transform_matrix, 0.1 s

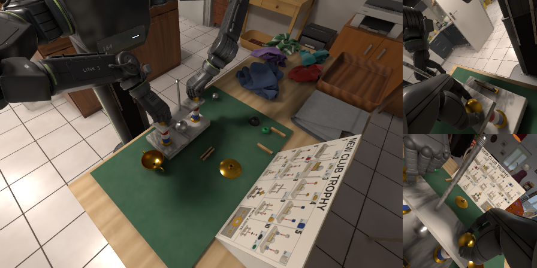R 401 -83 175, -2 1 -100, 98 18 -2, 11, tips 13 24 104, 15 57 105, 6 38 53, -9 36 47, -18 35 43. L 402 87 175, 1 2 -100, 41 91 2, 12, tips 14 -23 104, 13 -57 105, 5 -38 52, -8 -36 47, -18 -35 43. Base. Camera 777 -321 657, -39 47 -79, 74 67 3
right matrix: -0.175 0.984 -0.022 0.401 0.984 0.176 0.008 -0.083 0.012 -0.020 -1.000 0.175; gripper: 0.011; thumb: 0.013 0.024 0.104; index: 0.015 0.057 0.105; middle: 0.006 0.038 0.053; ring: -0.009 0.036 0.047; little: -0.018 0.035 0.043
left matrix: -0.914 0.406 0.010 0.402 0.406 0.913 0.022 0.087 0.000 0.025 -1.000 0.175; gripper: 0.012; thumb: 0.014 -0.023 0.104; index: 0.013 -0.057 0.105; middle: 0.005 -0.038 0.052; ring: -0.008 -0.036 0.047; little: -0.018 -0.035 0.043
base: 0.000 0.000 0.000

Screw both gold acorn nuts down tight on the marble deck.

right matrix: 0.213 0.977 -0.014 0.403 0.977 -0.213 0.017 -0.079 0.013 -0.017 -1.000 0.174; gripper: 0.000; thumb: 0.015 0.040 0.099; index: 0.016 0.040 0.100; ring: -0.009 0.036 0.046
left matrix: -0.552 0.834 -0.003 0.402 0.834 0.552 -0.003 0.086 0.000 -0.004 -1.000 0.177; gripper: 0.000; thumb: 0.013 -0.039 0.098; index: 0.016 -0.039 0.099; middle: 0.005 -0.037 0.053; ring: -0.009 -0.036 0.047; little: -0.017 -0.034 0.043
